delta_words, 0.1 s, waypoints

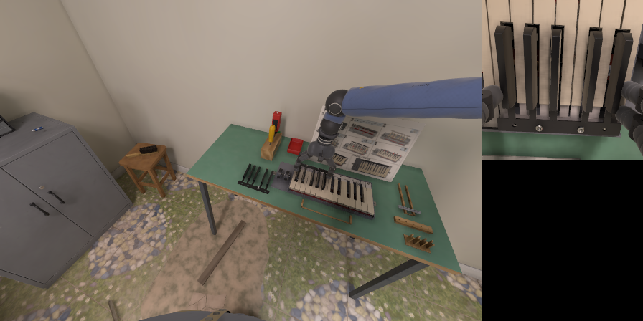R 346 645 606, -1 100 1, -91 -1 41, 127, tips 0 -77 177, 15 73 178, -15 73 178. Base. Camera 703, -1 69 73, 100 1 0

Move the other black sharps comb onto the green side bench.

R up 2 near 1 tipaway 0 close 15t500515502i500489501m500489501 B500500500
